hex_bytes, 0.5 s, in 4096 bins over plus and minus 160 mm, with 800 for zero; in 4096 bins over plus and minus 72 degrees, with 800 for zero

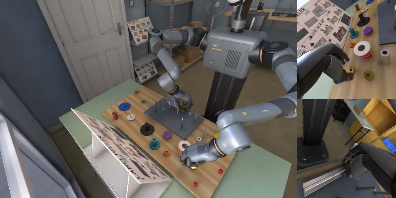R 168 619 663, 0 100 2, 100 0 -8, 21, tips 16 30 123, 25 62 123, 6 73 127, -13 41 61. L 150 604 308, 0 100 0, 99 0 -12, 38, tips 17 -20 124, 26 -74 125, 6 -75 125, -13 -40 67. Base. Camera 662, -4 64 77, 100 6 0

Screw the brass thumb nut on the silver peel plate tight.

7F980B7FE7FD7FD859B4A7C67508277FD85C8118008CF83F7FE7FF8127FE8197FD8008008009A2800800800800800800800800800800800800801800802
